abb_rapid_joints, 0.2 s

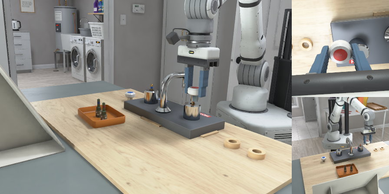R joints -41 23 91 0 66 17, 469 357 943, -1 0 -100, 41 -91 -1, 41. Torso joints 359. Camera 765 1055 1117, -21 -94 -26, -98 21 3
MoveAbsJ [-41.0,22.9,91.3,0.4,65.9,16.9], vmax, fine, tool0;
g_MoveTo 40.7;
Set_torso [359.2];

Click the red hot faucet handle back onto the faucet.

MoveAbsJ [-38.5,17.3,97.2,0.2,66.1,14.5], vmax, fine, tool0;
g_MoveTo 30.7;
